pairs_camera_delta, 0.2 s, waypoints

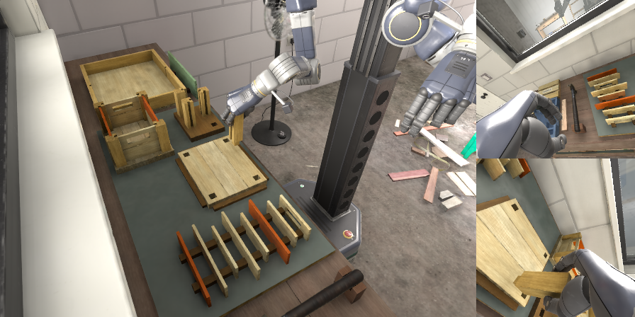R -9 -128 1005, -22 35 91, -87 34 -35, 30, tips 15 23 124, 23 68 125, 6 69 125, -10 41 57, -21 41 52. L 336 -65 584, -10 73 67, 65 -46 60, 24, tips 15 -27 124, 24 -66 125, 7 -66 125, -10 -40 66, -22 -39 60. Base. Camera 1550, -1 -73 -68

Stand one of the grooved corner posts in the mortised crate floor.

R: position x=+23 y=+33 z=-30 rotation rx=-0.2 ry=-0.1 rz=-0.1 grip=-15 thumb thumb_x=+1 thumb_y=+14 thumb_z=-4 index index_x=+0 index_y=-6 index_z=-1 middle middle_x=+0 middle_y=-8 middle_z=-2 ring ring_x=+0 ring_y=+0 ring_z=+0 little little_x=+0 little_y=+0 little_z=+0 | L: position x=+0 y=+0 z=+0 rotation rx=+0.0 ry=+0.0 rz=+0.0 grip=+1 thumb thumb_x=+0 thumb_y=+0 thumb_z=+0 index index_x=+0 index_y=+0 index_z=+0 middle middle_x=+0 middle_y=+0 middle_z=+0 ring ring_x=-1 ring_y=+0 ring_z=+0 little little_x=+0 little_y=+0 little_z=-1
